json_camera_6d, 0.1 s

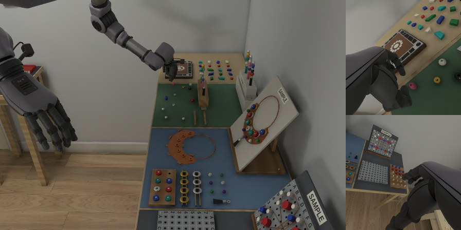R -270 35 684, 1 83 55, 87 26 -42, 96, tips 15 -12 123, 26 105 124, 5 106 125, -16 106 122, -40 102 103. L -1 -188 1622, 2 82 58, -16 57 -80, 11, tips 16 -28 108, 22 -64 109, 5 -44 74, -11 -40 66, -27 -38 60. Base. Camera 777, -1 -83 -55
{"right": {"position": [-0.270, 0.035, 0.684], "rotation": [0.494, -0.485, 0.721, 0.869, 0.264, -0.418], "gripper": 0.096, "thumb": [0.015, -0.012, 0.123], "index": [0.026, 0.105, 0.124], "middle": [0.005, 0.106, 0.125], "ring": [-0.016, 0.106, 0.122], "little": [-0.040, 0.102, 0.103]}, "left": {"position": [-0.001, -0.188, 1.622], "rotation": [0.986, 0.076, -0.146, -0.163, 0.572, -0.804], "gripper": 0.011, "thumb": [0.016, -0.028, 0.108], "index": [0.022, -0.064, 0.109], "middle": [0.005, -0.044, 0.074], "ring": [-0.011, -0.040, 0.066], "little": [-0.027, -0.038, 0.060]}, "base": [0.000, 0.000, 0.000]}

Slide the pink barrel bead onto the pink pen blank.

{"right": {"position": [-0.270, 0.035, 0.684], "rotation": [0.494, -0.485, 0.721, 0.869, 0.264, -0.418], "gripper": 0.096, "thumb": [0.015, -0.012, 0.123], "index": [0.026, 0.105, 0.124], "middle": [0.005, 0.106, 0.125], "ring": [-0.016, 0.106, 0.122], "little": [-0.040, 0.102, 0.103]}, "left": {"position": [0.000, -0.178, 1.629], "rotation": [0.986, 0.076, -0.146, -0.163, 0.572, -0.804], "gripper": 0.011, "thumb": [0.016, -0.028, 0.108], "index": [0.022, -0.064, 0.109], "middle": [0.005, -0.044, 0.074], "ring": [-0.011, -0.040, 0.066], "little": [-0.027, -0.038, 0.060]}, "base": [0.000, 0.000, 0.000]}
